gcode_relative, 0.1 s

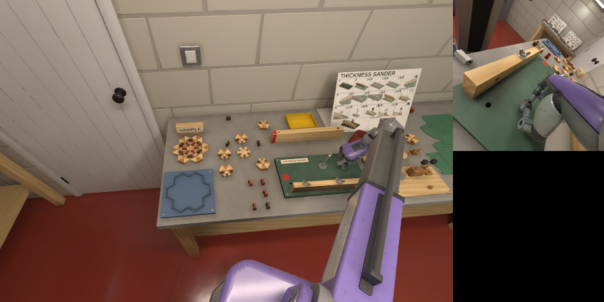R 697 -134 35, 0 1 -100, -55 83 0, 1, tips 18 32 104, 18 63 104, 7 33 70, -8 29 65, -17 31 57. Base. Camera 26 195 831, 57 20 -80, 33 -94 0

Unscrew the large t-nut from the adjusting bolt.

G91 G1 X0.0 Y0.0 Z0.0 A0.0 B0.0 C0.0 S1.8
M100 (thumb) 0.0 -1.0 0.0
M100 (index) -0.1 1.0 0.0
